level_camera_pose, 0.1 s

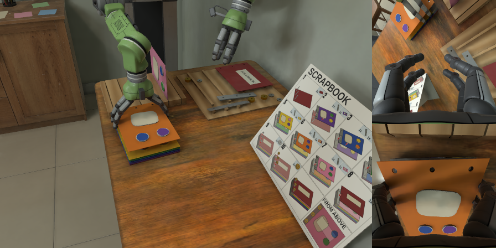R -152 610 861, -2 100 0, 92 2 38, 126, tips 18 -87 137, 18 85 138, -18 85 138, -18 -88 137. L 116 433 950, -32 90 -28, 28 38 88, 40, tips 18 28 147, 18 -28 146, -18 -28 146, -18 28 147. Base. Camera 654, 0 59 81, 100 0 0
R462653465498600500592502538126t500500500i500500500m500500500r500500500 L529608487468590472528538588040t500500500i500500500m500500500r500500500 B500500500

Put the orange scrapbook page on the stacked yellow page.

R462653465498600499592502538126t500528510i500459511m500462511r500544512
